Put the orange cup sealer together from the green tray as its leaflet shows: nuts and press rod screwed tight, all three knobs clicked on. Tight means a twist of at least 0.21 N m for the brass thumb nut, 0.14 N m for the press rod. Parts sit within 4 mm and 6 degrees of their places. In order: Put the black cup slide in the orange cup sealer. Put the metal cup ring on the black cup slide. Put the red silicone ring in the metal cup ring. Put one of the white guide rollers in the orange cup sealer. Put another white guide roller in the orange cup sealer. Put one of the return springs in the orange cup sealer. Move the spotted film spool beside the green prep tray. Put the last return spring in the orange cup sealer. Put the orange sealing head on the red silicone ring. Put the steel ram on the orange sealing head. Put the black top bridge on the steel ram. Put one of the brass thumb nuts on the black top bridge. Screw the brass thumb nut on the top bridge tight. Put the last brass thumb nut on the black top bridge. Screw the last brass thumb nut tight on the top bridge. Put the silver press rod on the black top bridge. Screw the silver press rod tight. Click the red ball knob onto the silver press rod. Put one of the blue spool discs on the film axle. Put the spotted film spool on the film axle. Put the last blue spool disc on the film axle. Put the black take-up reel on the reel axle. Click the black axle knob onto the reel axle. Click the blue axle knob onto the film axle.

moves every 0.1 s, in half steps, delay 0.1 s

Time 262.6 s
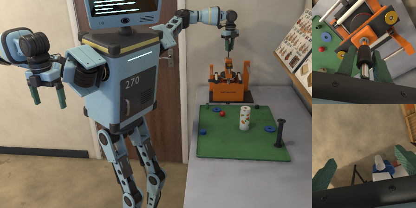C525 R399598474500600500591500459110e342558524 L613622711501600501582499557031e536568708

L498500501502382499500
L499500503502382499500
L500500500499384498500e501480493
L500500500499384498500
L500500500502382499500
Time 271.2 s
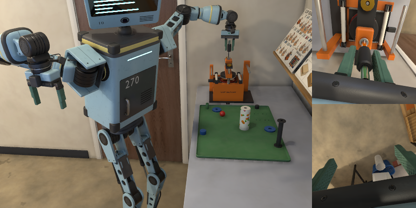C525 R399598474500600500591500459110e342558524 L613623712501600501402500519031e537561705

L498500501499384498500
L500500500502384499500
L500500500502382499500
L500500500500382500500e508476480
L500500500500406500500
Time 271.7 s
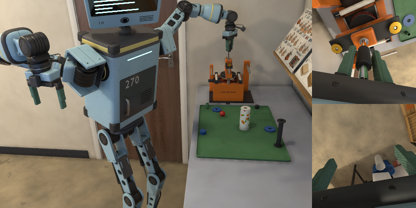C525 R399598474500600500591500459110e342558524 L613623712501600501439501420031e538555701

L500500500502452499500
L500500500500488500481
hold
hold
hold
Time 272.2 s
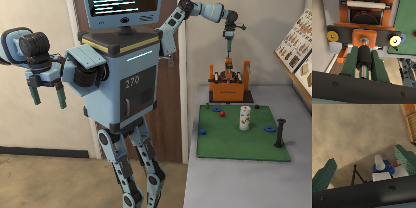C525 R399598474500600500591500459110e342558524 L613623712500600501468501405023e539552699

L500500500500522500500
L500500500500568500500
L499500498500604500500
L501500497498616501500
L501500497498616501500e496520514
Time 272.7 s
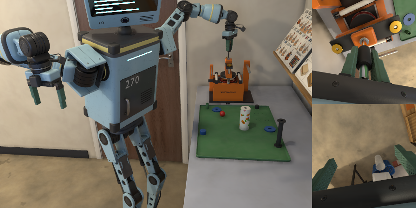C525 R399598474500600500591500459110e342558524 L613623712501600501422501437023e538555701

L501500497498616501500
L501500497498618501500
L501500497499618503500
L501500497499618503500
L501500497499618503500
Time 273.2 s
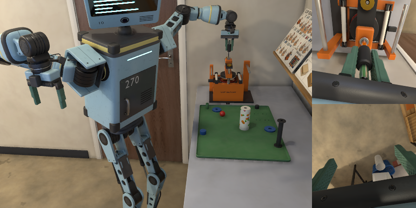C525 R399598474500600500591500459110e342558524 L613623712502600501409501541023e536561705

L499500498499616503500
L499500498499616503500e504512503
L501500497500618504500
L501500497502618504500
L501500497502618504500
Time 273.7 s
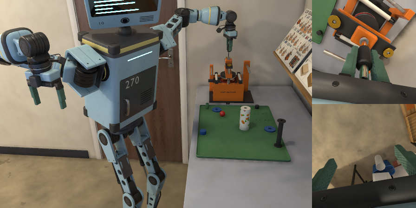C525 R399598474500600500591500459110e342558524 L613623712502600500496500600023e536565707

L499500498502618504500
L501500497501616502500
L501500497501616502500
L501500497501618502500
L501500497503618501500
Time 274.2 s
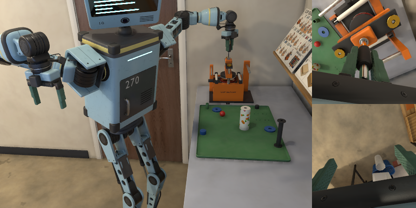C525 R399598474500600500591500459110e342558524 L613623712501600500593499538023e536570709

L501498497503616501500
L501500497503616501500
L501498497503618501500
L501498497501618502500
L501498497501618502500
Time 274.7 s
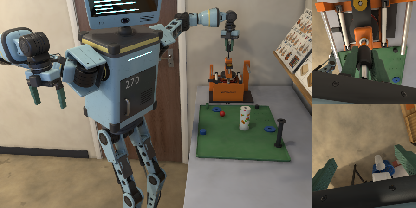C525 R399598474500600500591500459110e342558524 L613623712501600500582499443023e536572709

L501498497501618502500
L503498496501594502500
L503498496503548501500
hold
hold
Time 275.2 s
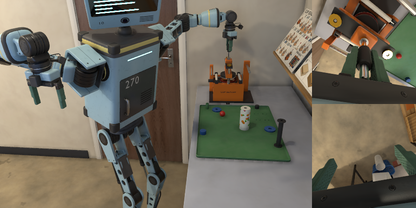C525 R399598475500600500591500459110e342558524 L613623712501600500519500402023e536574710

L501500497500500500500
hold
hold
hold
L500500500500500500500
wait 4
L502500499500500500510
L500500500500500500508
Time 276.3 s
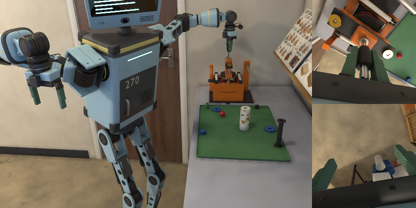C525 R399598474500600500591500459110e342558524 L613623712501600500519500402023e536574710

L500500500
hold
L500500500503476501500
L502500499503434501500
L503498496500406500500
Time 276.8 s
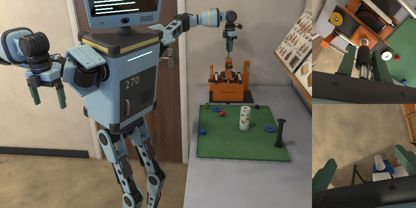C525 R399598474500600500591500459110e342558524 L613623712501600501532501405031e536574710

L501498497499392498500
L500500500502386499500
L498500501502384499500
L500500500499382498500
L500500500499382498500
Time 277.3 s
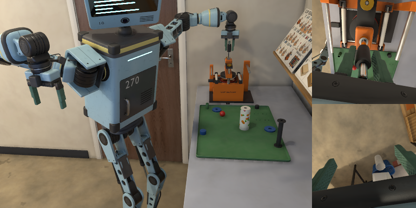C525 R399598474500600500591500459110e342558524 L613623712501600501598499480031e536572709

L500502500500382500500
L500500500500384500500
L500500500502384499500
L500500500502382499500
L500500500500382500500
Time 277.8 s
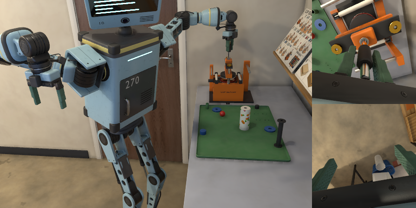C525 R399598474500600500591500459110e342558524 L613623712501600501552499585031e536570708

L500500500499384498500
L498500501501384497500e500480496
L498500501500382500500
L500500500500382500500
L502500499501384497500
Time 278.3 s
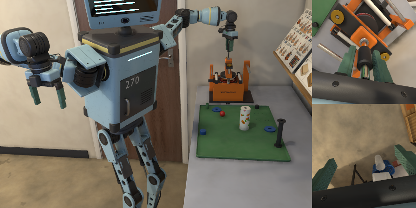C525 R399598474500600500591500459110e342558524 L613623712500600500456500590031e536567707

L500500500501384497500
L498500501500382500500
L498500501500382500500e503480489
L500500500499384498500
L500500500501384497500
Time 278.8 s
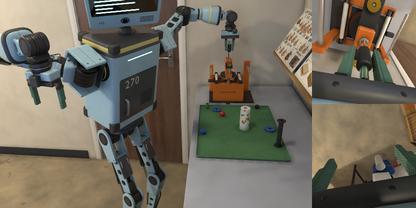C525 R399598474500600500591500459110e342558524 L613623712501600501400501501031e536562705

L500498500502382499500
L500500500500382500500
L500500500500384500500e505476484
L501500502502398499500
L500500500502442499500
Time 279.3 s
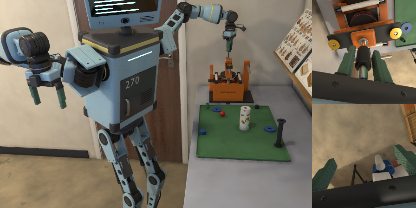C525 R399598474500600500591500459110e342558524 L613623712500600501453501412031e537557702

L500500500499482498481
hold
hold
hold
L499500498500514500500
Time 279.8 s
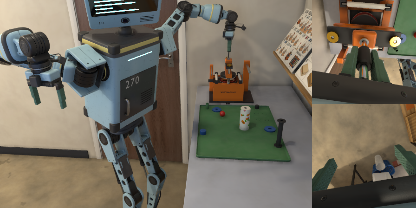C525 R399598474500600500591500459110e342558524 L613623712501600501468501405023e538555701

L499500498500558500500
L499500498501598502500
L499500498499614503500
L499500498499616503500
L499500498499616503500
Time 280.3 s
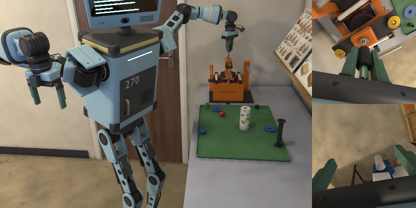C525 R399598474500600500591500459110e342558524 L613623712501600501408501461023e536560705

L500500500499616503500e498514505
L500500500499614503500
L500500500501614502500
L502500499501616502500
L502500499501616502500
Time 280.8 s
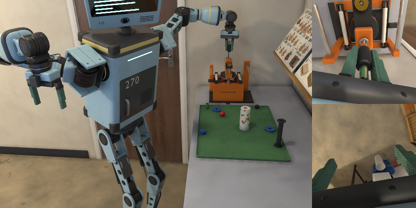C525 R399598474500600500591500459110e342558524 L613623712502600500423501563023e536565707

L502500499501616502500
L502500499501616502500
L502500499501616502500
L501500497502614504500
L501500497502614504500
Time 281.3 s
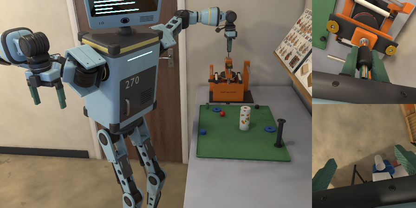C525 R399598474500600500591500459110e342558524 L613623712502600500510500600023e535568708

L503500496501616502500
L503500496501616502500
L503500496501606502500
L503500496501576502500
L503500496503550501500
